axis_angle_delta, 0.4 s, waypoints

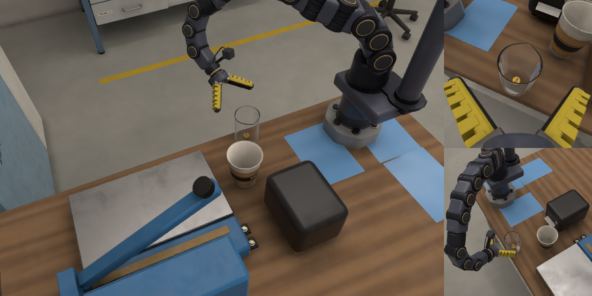R 314 -140 868, -30 80 -53, 94 35 0, 88. Camera 641 561 1597, -24 -59 -77, -92 40 -2

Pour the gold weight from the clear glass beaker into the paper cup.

position: -0.6 2.4 -4.3; rotation: 0.93 0.37 -0.01 6.4; gripper: 8.8
